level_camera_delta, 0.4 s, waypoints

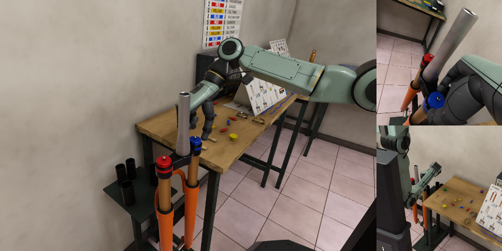R 31 316 510, 5 99 -13, -93 0 -36, 24, tips 19 26 149, 20 86 150, 8 52 89, -13 48 80. Base. Camera 622, 2 48 88, 100 -3 0

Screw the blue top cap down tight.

R500500501500500500493t500506500i500494500m500501500r499500500
